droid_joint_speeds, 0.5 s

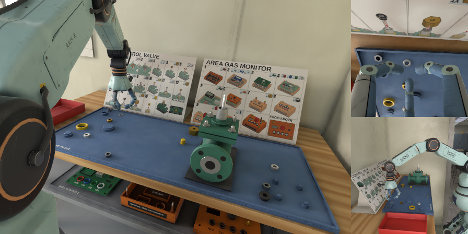R joints -23 48 64 -4 61 140, 569 252 902, -1 -1 -100, -42 -91 1, 27, tips 0 -22 133, 19 11 133, -19 11 133. Torso joints 270. Base. Camera -106 -242 1238, 86 30 -41, 36 -93 6

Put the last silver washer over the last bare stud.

[-0.01, 0.06, -0.06, -0.01, 0.02, 0.08, 0.81, 0.000, 0.000, 0.000, 0.000, 0.000, 0.000, 0.000, 0.000, 0.000, 0.000, 0.000, 0.000, 0.000]
